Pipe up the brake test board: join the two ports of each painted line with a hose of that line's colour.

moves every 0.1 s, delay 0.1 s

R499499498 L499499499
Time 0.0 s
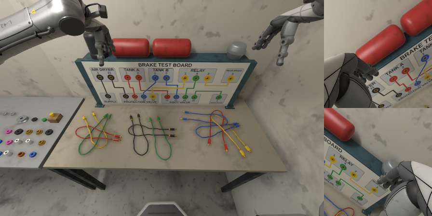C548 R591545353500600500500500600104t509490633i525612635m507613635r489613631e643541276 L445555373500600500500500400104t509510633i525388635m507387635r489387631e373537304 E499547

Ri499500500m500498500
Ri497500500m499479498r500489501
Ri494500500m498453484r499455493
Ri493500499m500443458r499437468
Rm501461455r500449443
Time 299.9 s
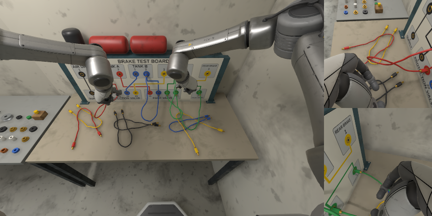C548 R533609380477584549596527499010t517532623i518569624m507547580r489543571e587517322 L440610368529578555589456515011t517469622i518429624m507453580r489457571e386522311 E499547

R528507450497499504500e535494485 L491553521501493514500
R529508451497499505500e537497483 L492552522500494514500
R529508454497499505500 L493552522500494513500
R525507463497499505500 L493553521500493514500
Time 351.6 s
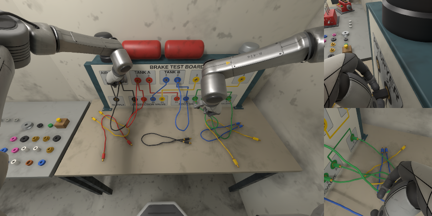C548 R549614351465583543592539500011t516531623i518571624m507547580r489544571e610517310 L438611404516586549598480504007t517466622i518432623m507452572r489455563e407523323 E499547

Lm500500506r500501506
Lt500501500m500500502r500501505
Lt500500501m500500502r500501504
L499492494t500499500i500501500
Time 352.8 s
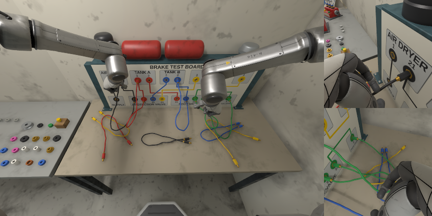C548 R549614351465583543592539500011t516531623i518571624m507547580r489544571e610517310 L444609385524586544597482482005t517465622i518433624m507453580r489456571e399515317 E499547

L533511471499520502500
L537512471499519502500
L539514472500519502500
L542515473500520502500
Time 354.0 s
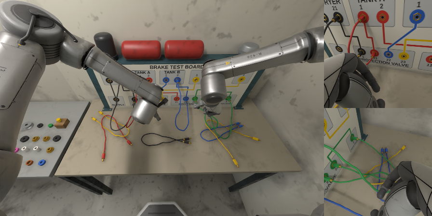C548 R549614351465583543592539499011t516531623i518571624m507547580r489544571e610517310 L497631351542590515550491414006t517465622i519433624m507453580r489456572e430526329 E499547

L544522481502520501500
L541523483502519501500
L539523485502519501500
L536524486502519501500
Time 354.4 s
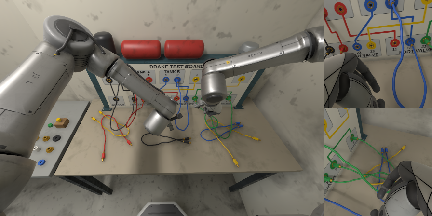C548 R549613351465583543592539500011t516531623i518571624m507547580r489544571e610517310 L515640343542590505524494403006t517465622i519433624m507453580r489456572e444533331 E499547

L533523488502519500500
L530523490502519500500
L526524491502520500500e519517499
L521524493502520500500
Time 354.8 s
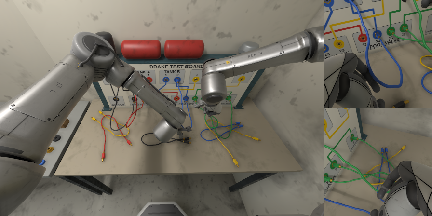C548 R549613351465583543592539500011t516531623i518571624m507547580r489544571e610517310 L528649338542591497500497400006t517465622i519433624m507453580r489456572e451540331 E499547

L517523495503519500500e507520499
L511523496502514500500e496529500
L506521497501508500500e490532500
L501515499e490524500
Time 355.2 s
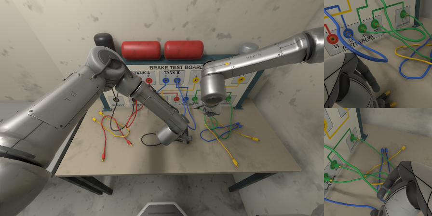C548 R549614351465583543592539500011t516531623i518571624m507547580r489544571e609518310 L536660335539591489474499403006t517465622i519433624m507453580r489456572e455549330 E499547

hold
hold
L499499499
hold
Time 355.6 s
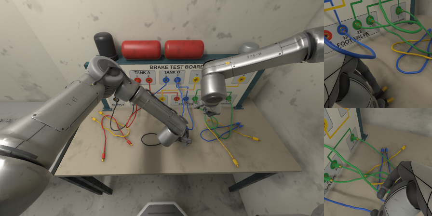C548 R549614351465583543592539500011t516531623i518571624m507547580r489544571e610517310 L537664335539591488472500404006t517465622i519433624m507453580r489456572e453554330 E499547

hold
hold
L498500500
hold
hold
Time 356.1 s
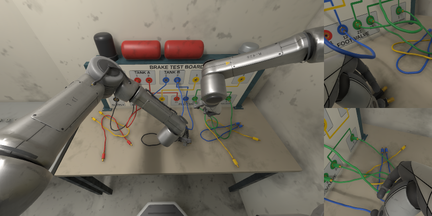C548 R549614351465583543592539500011t516531623i518571624m507547580r489544571e610517310 L537664335539591488472500404006t517465622i519433624m507453580r489456572e453555330 E499547

L511513495501501499500e499526497
L521526493e497548493
L517528494e500544492
L506518498e500525494
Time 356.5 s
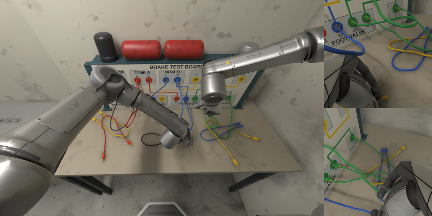C548 R549614351465583543592539500011t516531623i518571624m507547580r489544571e610517310 L542671334539591488471500404006t517465622i519433624m507453580r489456572e453568328 E499547

L500508498e501512497
L498505498t500498500i499501500e499505499
Lt501495500i500504500e500504499
hold
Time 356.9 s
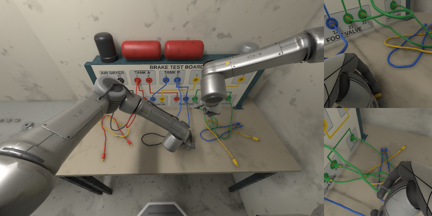C548 R549614351465583544592539500011t516531623i518571624m507547580r489544571e610517311 L543673334540591490471502404004t517464622i519435623m507453580r489456571e453570328 E499547

Lt501495500i500503501
Lt501496501i500503501
Li500504501
Lt500498499i500502499
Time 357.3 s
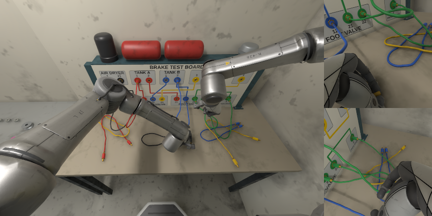C548 R549614351465583543592539500011t516531623i518571624m507547580r489544571e610517310 L543674334540591489471501404000t518459622i519439623m507453580r489456571e452570328 E499547

Lt500493497i501507496m500500497r500500497
Lt501488494i502511493
Lt501488495i502511494m500500496r500500497
L498500498t501489496i502510495m500500497r500500497
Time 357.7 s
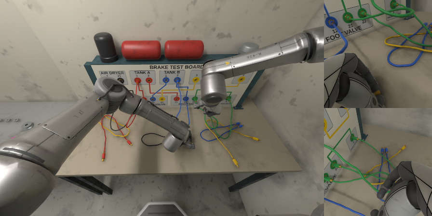C548 R549614351465583543592539500011t516531623i518571624m507547580r489544571e610517310 L543674334539591489471501404000t519455620i520443621m507453576r489456569e453570328 E499547

L498495498t501490496m500500497r500500497
L498490496t501489496i502510495m500500497r500500497
L496489487t500492497i501508496m500500497r500499497
L493493477t500496499i500504499m500500497r500499497
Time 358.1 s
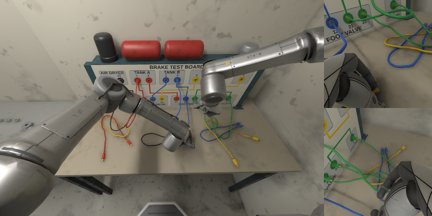C548 R549614351465583543592539500011t516531623i518571624m507547580r489544571e609517310 L542672333539591489471501404000t519454620i520444622m507453572r489456565e451569328 E499547

L491496471t500497500i500503499m500500497r500499497
L492498472t500497499
L494504482t499500499i500501499m500500501r500500501
L498507492t499506500i499495500m500500505r500501506
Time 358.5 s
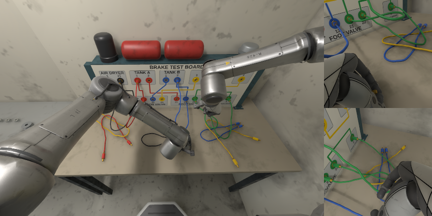C548 R549614351465583543592539500011t516531623i518571624m507547580r489544571e610517310 L539671322540591489471501404000t519455621i520443623m507453569r489455562e449572328 E499547

L499496499t499509501i499491501m500502507
L498482501499499500500t499503501i499497501m500500508r500501506
L494481508497494497500t499503501i499497501r500501504
L490490515495489495500t499505500i499495500m499499504
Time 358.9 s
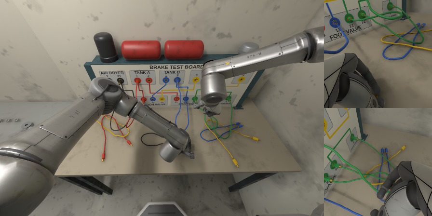C548 R549614351465583543592539500011t516531623i518571624m507547580r489544571e609517310 L539669322540591489472500404001t518462622i519436624m507454577r489456568e448570328 E499547

L487497520494486493500t499507500i499493500
L487498521494485493500m500500501r500500501
L487498520494485493500e481507498
L488497520495486493500e483506498
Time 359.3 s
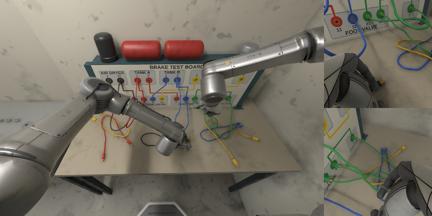C548 R549614351465583543592539500011t516531623i518571624m507547580r489544571e610517310 L535666330549586489489494401010t517468622i518430624m507453580r489457571e440572328 E499547

L488497519494486493500
L488498518494486493500
L492498512497491496500
hold
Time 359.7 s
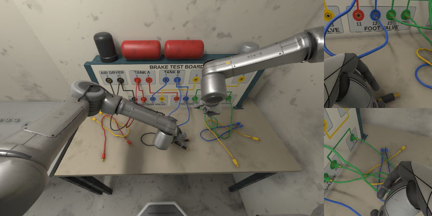C548 R549614351465583543592539500011t516531623i518571624m507547580r489544571e610517310 L531665338559580493509485401011t517468622i518430624m507453580r489457572e432574327 E499547

hold
hold
hold
hold
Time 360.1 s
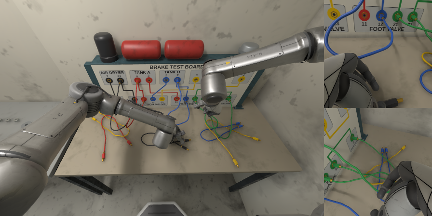C548 R549614351465583543592539500011t516531623i518571624m507547580r489544571e610517310 L531665340560580495511485402011t517468622i518430624m507453580r489457572e432574327 E499547

L500499498
Li500500499
hold
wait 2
L505507495499499500500
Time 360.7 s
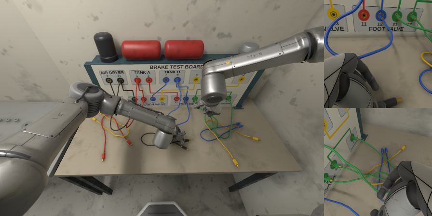C548 R549614351465583543592539500011t516531623i518571624m507547580r489544571e610517310 L531665339560580495511485402011t517469622i518430623m507453580r489457572e432574327 E499547

L511514492499498500500i500500501
L512517494
L509515498
L504512500
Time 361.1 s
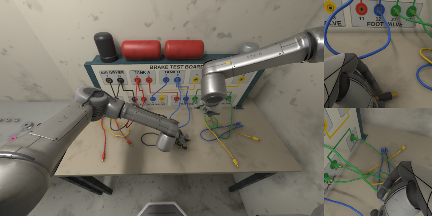C548 R549614351465583543592539500011t516531623i518571624m507547580r489544571e610517310 L535669337560580495513484402011t517469622i518430624m507453580r489457572e436579326 E499547

L501510499
hold
Lt500498500i499501501
Lt501495500i500504501
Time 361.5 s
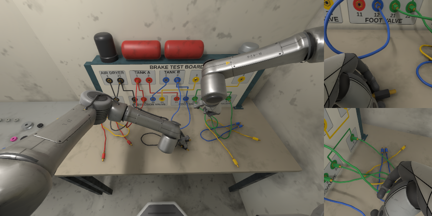C548 R549614351465583543592539500011t516531623i518571624m507547580r489544571e610517310 L536673338560580495513484402011t516469622i518431623m507453580r489457571e438582325 E499547

hold
Lt501494500i500504501
Lt501495500i500504501
Lt500496498i500503499
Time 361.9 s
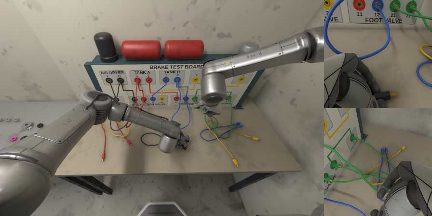C548 R549614351465583543592539500011t516531623i518571624m507547580r489544571e610517310 L536673338560580495513484402004t517465623i519435623m507453580r489457571e438582325 E499547

Lt502487495i502511495m500500497r500500497
L499503498t502479491i503518490
Lt502478491i503520490m500500496r500500497
L499498499t502478491m500500497r500500497
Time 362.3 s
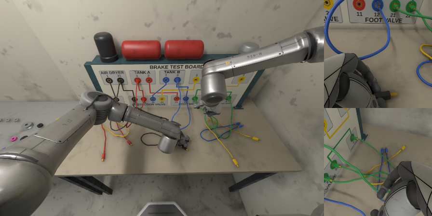C548 R549614351465583543592539500011t516531623i518571624m507547580r489544571e610517310 L536673338560580495513484402001t517463622i522438622m507453578r489457569e438582325 E499547

L499493499t502478492i497517491m500500497r500500497
L499486499t502478491m500500497r500500497
L499480499t502483493i499514493m500500497r500499497
L499477499t501489496i497509496m500500497r500499497
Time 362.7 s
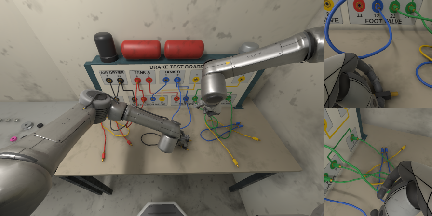C548 R549614351465583543592539500011t516531623i518571624m507547580r489544571e610517310 L536671338560580495513484402000t518462623i523438623m507453574r489457566e437580325 E499547

L499477499t501489496m500500497r500499497
L499484499t501489496m500500497r500499497
Lt501488495i502511495m500499497
Lt501486495i502513494r500499499
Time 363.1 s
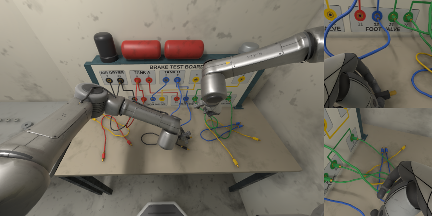C548 R549614351465583543592539500011t516531623i518571624m507547580r489544571e610517310 L536663338560580495513484402000t518462623i519438623m507453570r489455562e436575327 E499547

Lt502484494i503514493m500499499r500499499
Lt502482492i503516491
Lt502479491i504518490
Lt502477490i504520488
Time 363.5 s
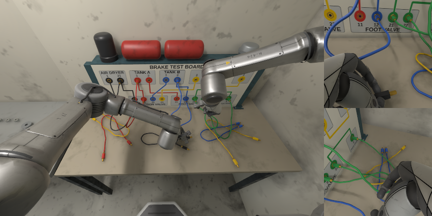C548 R549614351465583543592539500011t516531623i518571624m507547580r489544571e610517310 L536663338560580495513484402001t518462623i519438624m507452568r489454560e436575327 E499547

Lt502477490
L499499500t502478490
Lt503478490i504521488
Lt502478490
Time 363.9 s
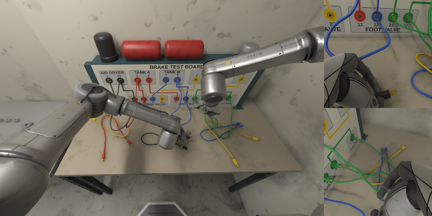C548 R549614351465583543592539500011t516531623i518571624m507547580r489544571e610517310 L536663338560580495513484402000t518461623i520438624m507452568r489454560e436575327 E499547

Lt503478490
Lt502477489
L498493499t502477489e501493502
L498483499t502477490e499486504
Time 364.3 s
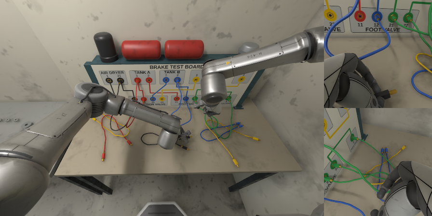C548 R549614351465583543592539500011t516531623i518571624m507547580r489544571e610517310 L536663338560580495513484402000t518461623i519438624m507452568r489454560e436574327 E499547

L497468499499497499500t502477490e495479505
L495455499497494498500t502477490e491472506
L491446499496491498500t502477489e488466506
L488444499496490497500t503477489e484465505
